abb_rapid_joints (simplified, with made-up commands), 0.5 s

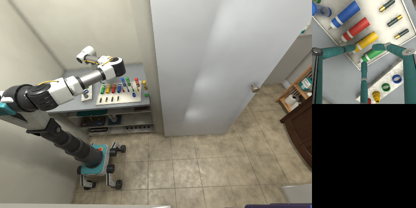R joints 78 54 -90 114 79 -85 -54, 526 -238 136, -1 -1 -100, -42 91 0, 43, tips 0 -28 200, 24 14 200, -24 14 199. Torso joints 478. Base. Camera -407 -776 998, 59 6 -81, -2 -100 -9
MoveAbsJ [77.6,53.6,-89.9,114.0,79.2,-84.6,-54.2], v10, fine, tool0;
g_MoveTo 43.1;
Set_thumb [0.0,-28.1,199.8];
Set_index [24.0,13.8,199.5];
Set_middle [-24.1,14.4,199.3];
Set_torso [477.8];
Set_base [0.0,0.0,0.0];

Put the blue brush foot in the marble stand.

MoveAbsJ [75.6,71.8,-90.1,118.9,79.2,-80.5,-70.2], v300, fine, tool0;
g_MoveTo 43.3;
Set_thumb [0.0,-28.3,199.8];
Set_index [24.1,13.8,199.5];
Set_middle [-23.8,14.3,199.2];
Set_base [0.0,-0.1,0.0];
